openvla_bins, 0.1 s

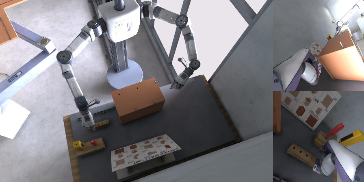R -311 240 1331, -1 42 91, 31 86 -40, 8, tips 17 31 106, 18 64 108, 7 43 74, -10 40 66, -21 39 59. L 254 -23 1329, -43 68 60, 53 -35 77, 0, tips 21 -44 80, 18 -48 125, 6 -44 74, -10 -40 66, -22 -38 59. Base. Camera 1412, 0 -43 -90

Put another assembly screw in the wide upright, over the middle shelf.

128 129 130 128 128 128 21 128 128 128 128 128 128 128 128 128 128 128 128 128 128 128 128 128 128 128 128 128 0 128 128 128 128 128 128 128 128 128 128 128 128 128 128 128 128 128 128
